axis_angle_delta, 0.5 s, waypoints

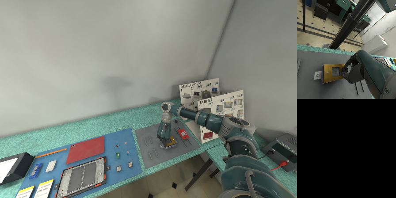R 420 -266 53, -2 1 -100, -81 59 2, 8, tips 14 31 124, 15 63 125, 7 44 67, -10 40 59, -21 40 53. Base. Camera 135 -38 652, 75 -29 -60, -37 -93 0

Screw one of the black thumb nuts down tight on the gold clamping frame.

position: 0.0 0.2 0.0; rotation: -0.01 0.00 -1.00 31.3; gripper: 0.0; thumb: 0.5 3.6 -1.7; index: 0.7 -3.4 -1.7; middle: 0.0 0.1 -0.4; ring: 0.0 0.1 -0.3; little: 0.0 0.1 -0.2
base: 0.0 0.0 0.0
